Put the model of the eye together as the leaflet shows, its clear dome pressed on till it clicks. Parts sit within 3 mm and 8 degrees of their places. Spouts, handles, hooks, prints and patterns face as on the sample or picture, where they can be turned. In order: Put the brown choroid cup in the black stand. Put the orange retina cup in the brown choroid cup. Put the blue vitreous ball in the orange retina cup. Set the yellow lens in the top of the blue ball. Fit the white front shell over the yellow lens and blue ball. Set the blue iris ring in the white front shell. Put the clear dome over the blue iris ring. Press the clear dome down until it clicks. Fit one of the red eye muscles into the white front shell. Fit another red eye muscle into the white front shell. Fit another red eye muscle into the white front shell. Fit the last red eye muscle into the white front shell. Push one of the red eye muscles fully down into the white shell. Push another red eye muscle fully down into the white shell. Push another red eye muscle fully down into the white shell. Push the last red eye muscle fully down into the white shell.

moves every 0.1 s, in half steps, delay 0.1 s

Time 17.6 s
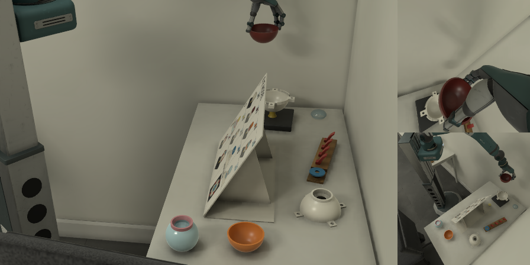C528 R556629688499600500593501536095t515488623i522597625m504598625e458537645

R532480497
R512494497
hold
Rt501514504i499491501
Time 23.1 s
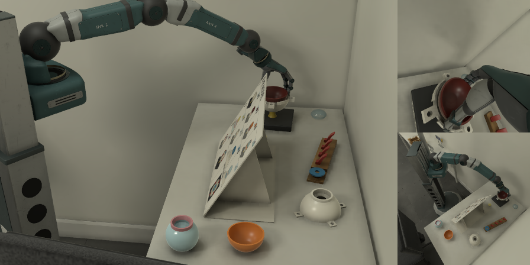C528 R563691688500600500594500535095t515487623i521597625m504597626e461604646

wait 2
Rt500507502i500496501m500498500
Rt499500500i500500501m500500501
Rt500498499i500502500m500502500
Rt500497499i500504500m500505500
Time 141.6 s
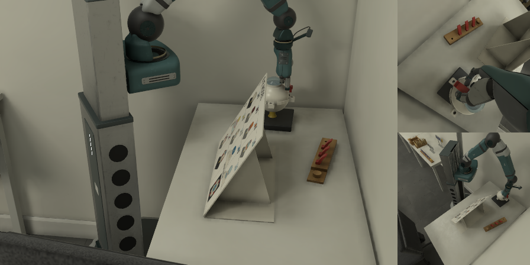C528 R573682687514580559481560422000t523546622i523569599m505540564e511556669

R506520498
R502516501
R501508502
R500504500
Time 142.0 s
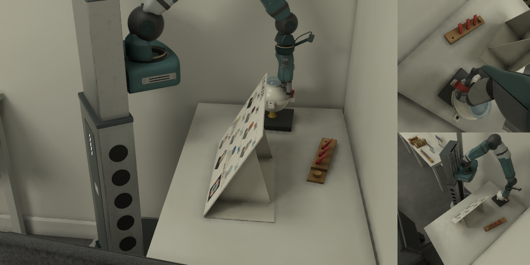C528 R574686687514580558481560422000t523546622i523569599m505540564e513558669

hold
hold
hold
Rt501494502
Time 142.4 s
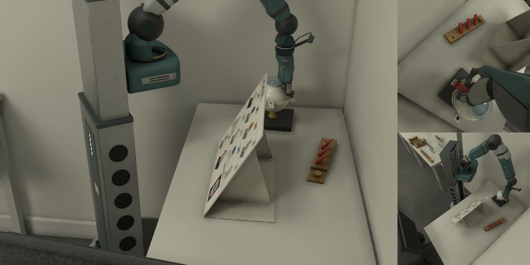C528 R574686687514580558481560422000t523546622i523569599m505540564e513558669

Rt502494502
Rt502494502
Rt501494502i500501500
Rt501495501
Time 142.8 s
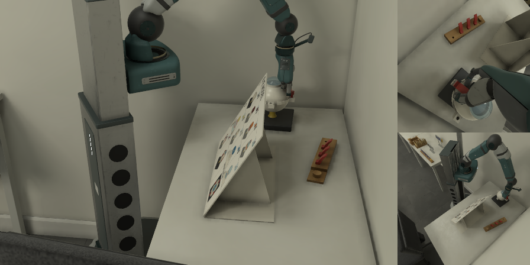C528 R574686687514580558481560422002t525538624i523569599m505540564e513558669

Rt500498500
Rt500498500
Rt500498500
Rt499498500
Rt500498500
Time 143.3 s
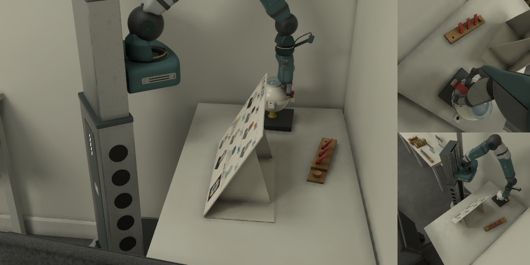C528 R574686687514580558481560422006t524534624i523570599m505540564e513558669

Rt500498500
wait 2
R501498498
R503494497500502500500t499498500
R511480495t500498500
R515470494500502500500t500499500
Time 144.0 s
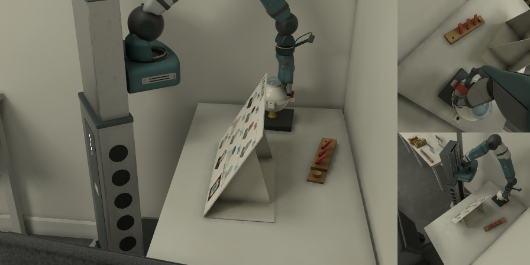C528 R574685687514580558480560423008t524532624i523570599m505540564e513558669

R513472494500502500500t501501500
R510482497t501502500
R506492498t500501500
Rt499498500
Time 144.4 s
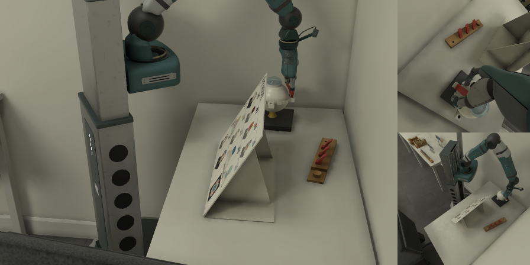C528 R577680686515580558480560423007t525532624i523570599m505540564e512556668

Rt500498500
hold
R500498500t495507499
R501494496500496500500t494507500
R504492491500490500500t495506499
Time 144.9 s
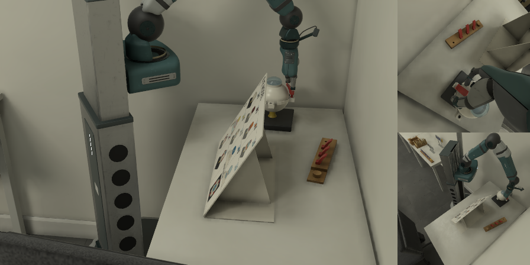C528 R577679686515580558480560423006t522534624i523570599m505540564e511556668

R510492477500474500500t498503499
R517494464500458500500
R522498457500448500500
R521502455500444500500
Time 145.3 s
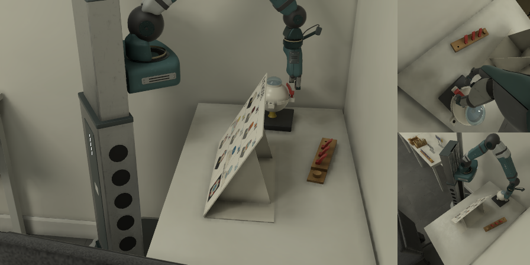C528 R579678680501580560498560420001t519539623i523570599m505540564e513557664

R522504457500442500500t500499501
R522506459499442498500
R522506459499442498500t500499501
R522508457500442500500t500499501
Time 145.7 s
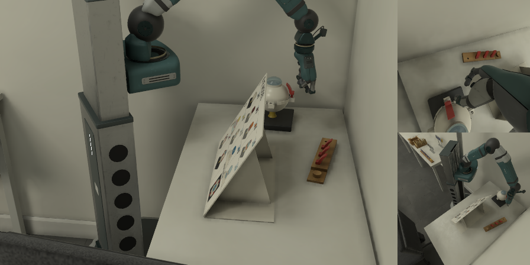C528 R583679670476580555532560427002t519538624i523570599m505540564e518561659

R520508459500442500500t500499501
R519510462500442500500
R519510462500442500500
R519512462500442500500
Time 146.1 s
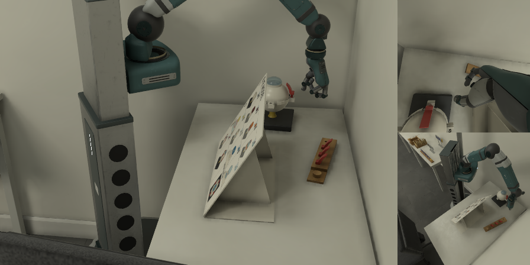C528 R587681660452580537563560451003t518536625i523570599m505540564e522567655

R517512464499442498500
R517512464499442498500
R515512465500442500500
R515514465500442500500
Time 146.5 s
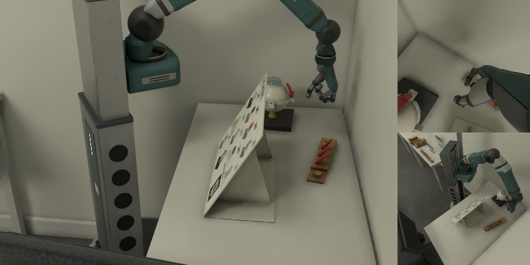C528 R590684652442580516577560478003t519537625i523570599m505540564e526573651

R515514465500442500500
R513514465500442500500
R514516467500442500500
R513516465500442500500
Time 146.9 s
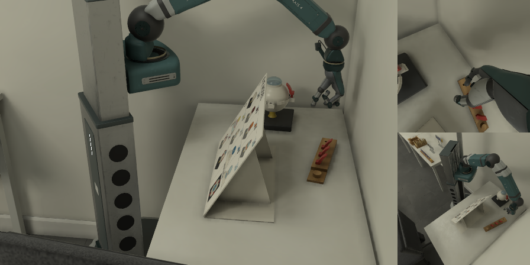C528 R593687643440580490579560513003t519537625i523570599m505540564e529579649

R512516466500442500500
R512518466500442500500
R512520466500442500500
R511522464500442500500
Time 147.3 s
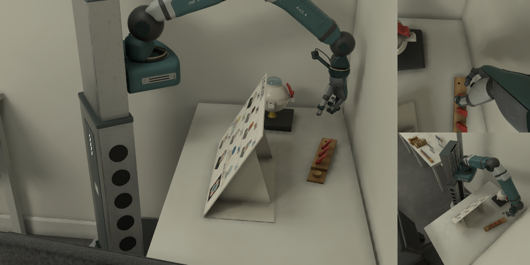C528 R597691634452580464563560548003t519537625i523570599m505540564e532585647

R511524464499442498500
R511528464499444498500
R508534467500450500500
R507536473500458500500
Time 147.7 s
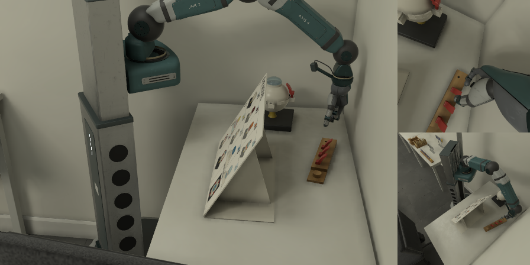C528 R600697626471580447539560570003t519537625i523570599m505540564e534590644

R504528484500474500500
R502516493500488500500
R499508498
hold
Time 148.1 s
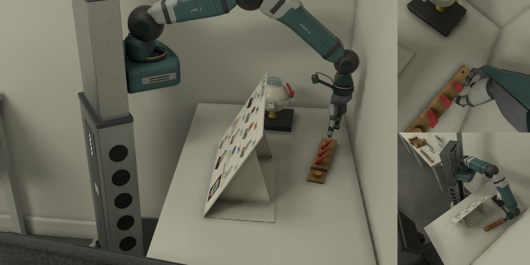C528 R601702623478580444530560574003t518536625i523570599m505540564e535594643

hold
hold
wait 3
R500504500t500498500
R500512500
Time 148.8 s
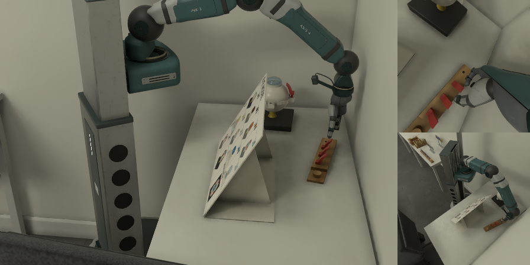C528 R601702623478580444530560574004t519536625i523570599m505540564e535594643

R500528500
R500540500t500498500
R500536500
R499524498t500498500
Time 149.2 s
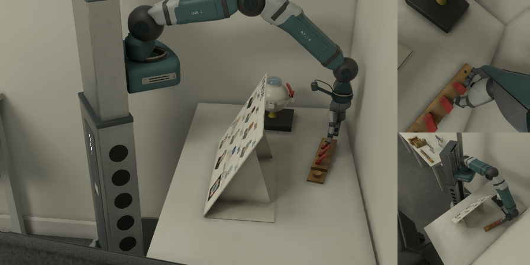C528 R601709623477580444530560574006t519534625i523570599m505540564e536599643

R497512497t500498500
R499504496
R499502498t500498500
Rt500498500
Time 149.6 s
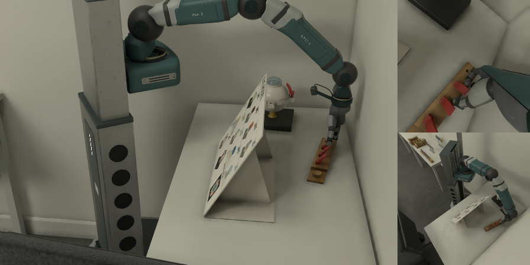C528 R600711623477580444530560574008t519532625i523570599m505540564e536600642

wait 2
Rt500498500
hold
Rt501504500
hold
Rt501504500
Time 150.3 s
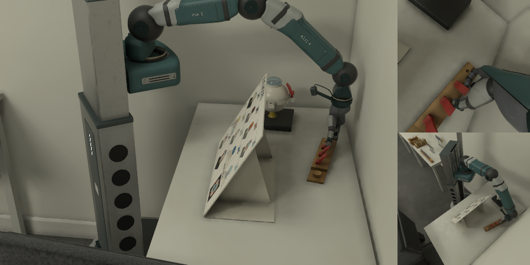C528 R600711623477580444530560574008t519532625i523570599m505540564e536600642

Rt501504500
Rt501504499
Rt501504499
Rt501504499
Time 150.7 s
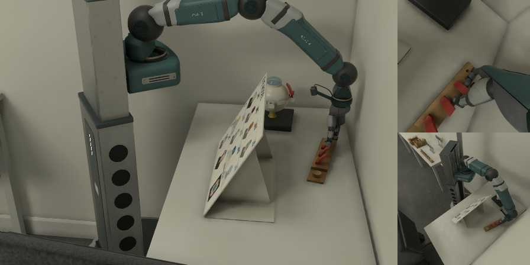C528 R600711623477580444530560574004t520536625i523570599m505540564e536600642

Rt501504499
Rt501504499
Rt501505499
Rt501505499
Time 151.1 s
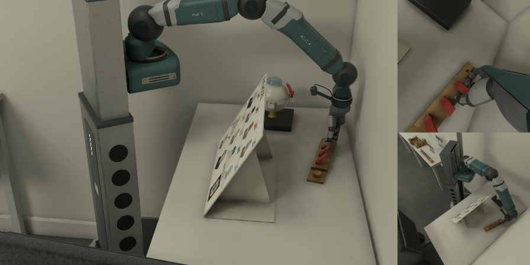C528 R600711623477580444530560574000t521541624i523570599m505540564e536600642

Rt501505498
Rt501505498
Rt501505498
Rt501505498
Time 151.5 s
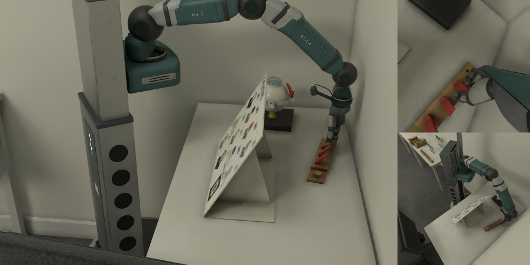C528 R600711623477580444530560574000t522546622i523570599m505540564e536600642

Rt501505498i500499500
hold
hold
R500496500
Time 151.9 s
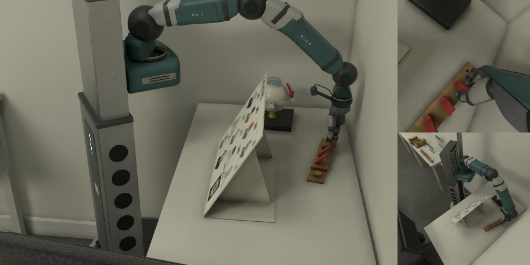C528 R600711623477580444530560574000t522547622i523570599m505540564e536600642

R500488500
R499468502
R496448507500504500500
R488426526500516500500
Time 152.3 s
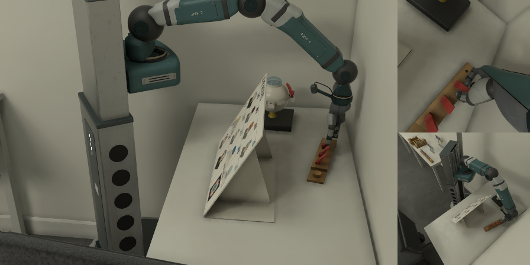C528 R600706623477580444530560574000t522547622i523570599m505540564e535595643

R478414547500528500500
R469418562500538500500
R463428572500542500500
R462438574501544502500
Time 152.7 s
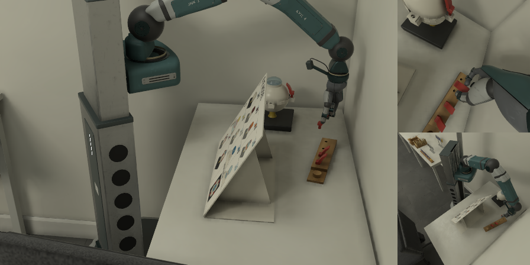C528 R594689634466580451546560565000t522547622i523570599m505540564e528577649

R463444576501546502500
R461450579501548502500
R459454579501548502500
R457458580500548500500
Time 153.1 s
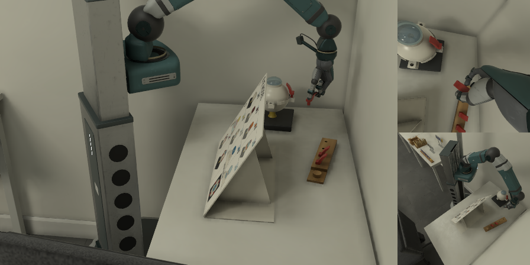C528 R585677651451580465565560546000t522547622i523570599m505540564e521565656

R457462580500548500500
R456468582501548502500
R456474582501548502500
R456480584500548500500
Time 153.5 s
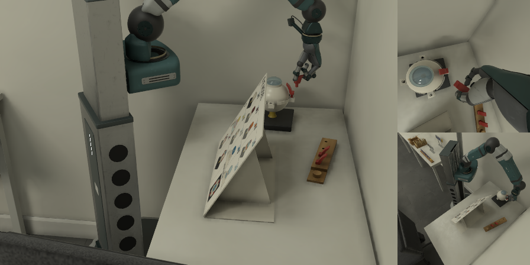C528 R575669670442580485577560521000t522547622i523570599m505540564e513556663

R454490585500548500500
R453508585500546500500
R455526580500544500500
R467548561500534500500
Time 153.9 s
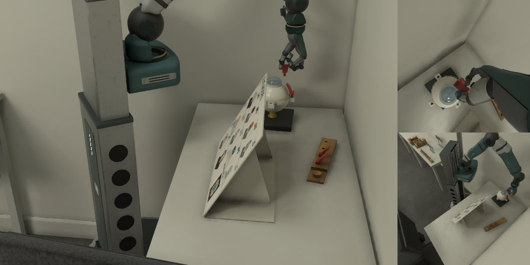C528 R564670691441580508579560490000t522547622i523570599m505540564e507553670

R479562539500522500500
R491550519
R496526507
R498510501500500500500
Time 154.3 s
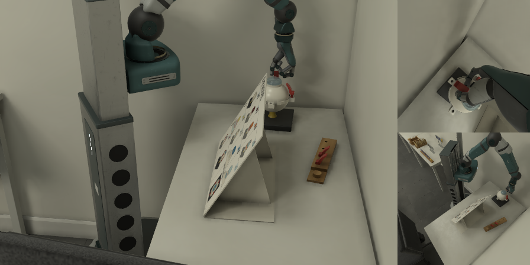C528 R561680697441580514578560482000t522547622i523570599m505540564e510556674

hold
hold
hold
hold
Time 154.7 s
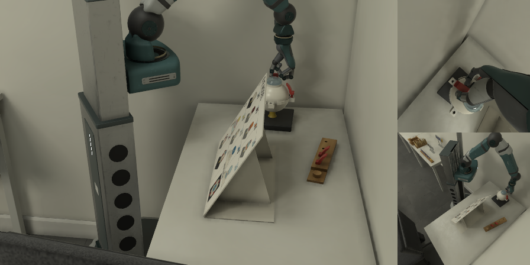C528 R561680697441580514578560482000t522547622i523570599m505540564e511557674

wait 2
R501502502500502500500
R500508506
R501516510500502500500
R501522512500502500500
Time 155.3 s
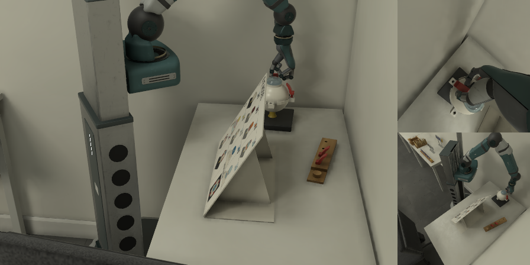C528 R561682698442580514578560481000t522547622i523570599m505540564e511558675

R500520508500502500500
R499516502
R500510500
R500504500
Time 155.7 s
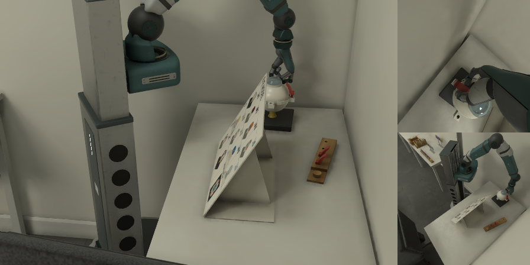C528 R561686699442580515577560480000t522547622i523570599m505540564e513560676

hold
hold
Rt501494502i500499500
Ri500499500
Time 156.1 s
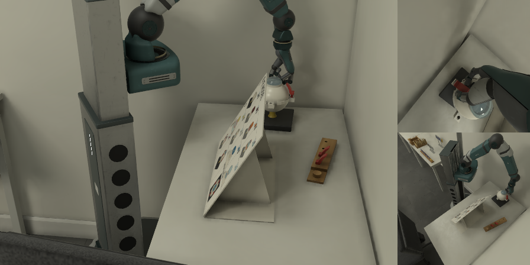C528 R561686699442580515577560480000t523546622i523570599m505540564e513560676

Rt502494502i500501500
Rt500496501i500501500
hold
Rt500498500
Rt500498500
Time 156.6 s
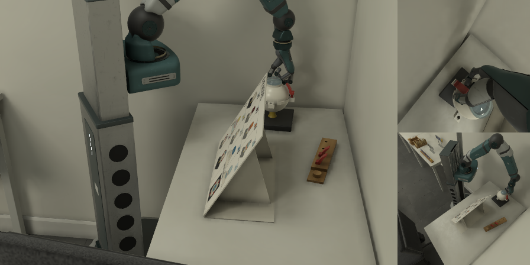C528 R561686699442580515577560480001t524539624i523570599m505540564e513560676

hold
Rt500498500
hold
Rt500498500
hold
Rt500498500
R502498501
R503494503t500498500
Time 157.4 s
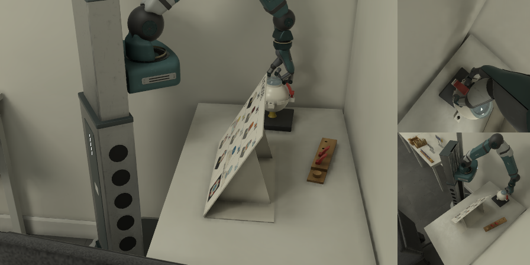C528 R561686699442580515577560480005t524535624i523570599m505540564e513560676

R505482511500498500500t500498500
R507470517500496500500
R506472515
R505480509500498500500t500501500
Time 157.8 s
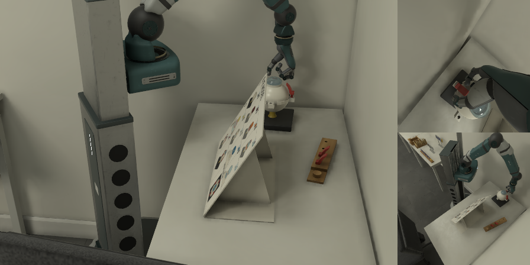C528 R563680702441580514578560482007t524533624i523570599m505540564e511558677

R501490504t501501500
hold
R500500500t500498500
Rt500498500
Rt494505500
R500494500
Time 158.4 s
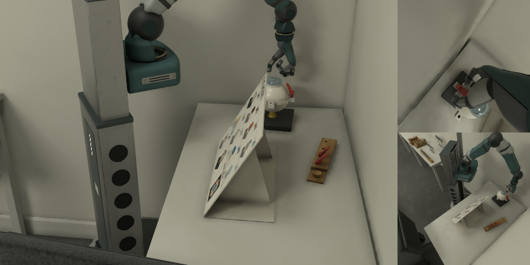C528 R563680703441580513578560482008t524532624i523570599m505540564e511558677

R501484496500498500500t495504500
R508466475500490500500
R518454452500480500500t500501500
R527464431500472500500
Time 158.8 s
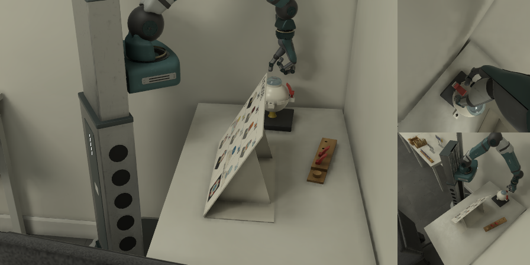C528 R564674699441580510579560486003t518537624i523570599m505540564e509555674

R533482415500464500500
R535498408500460500500t500499500
R535508408500460500500
R536514410500458500500t500498501
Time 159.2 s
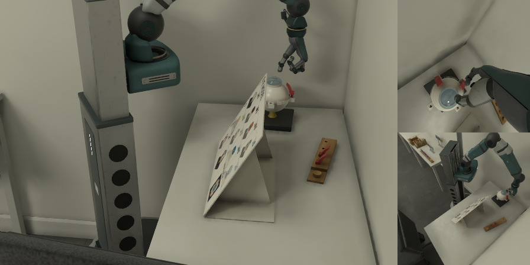C528 R571671680440580494580560508002t519538624i523570599m505540564e512557666

R534520410500458500500
R532522411500458500500
R532524411500458500500
R532528411500458500500
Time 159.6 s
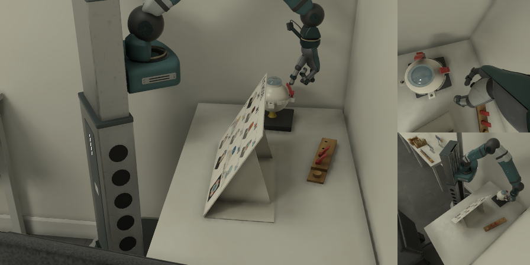C528 R579676657446580474572560534004t519536625i523570599m505540564e519563658

R530532411500458500500
R530534413500458500500
R530536413500458500500
R529538416500460500500
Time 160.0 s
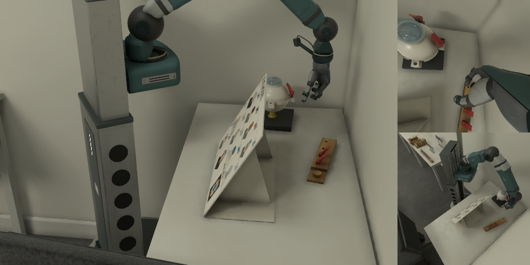C528 R586682640454580460560560553004t519536625i523570599m505540564e525572649

R527542416499460498500
R527546416499458498500
R528550420500460500500
R524552434500466500500
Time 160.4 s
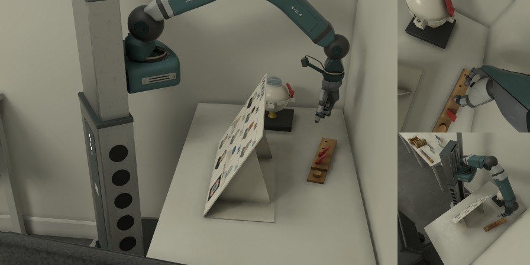C528 R593693619470580448539560570004t519536625i523570599m505540564e530584640

R518550450499474498500
R509534473499486498500
R503520489499494498500
hold
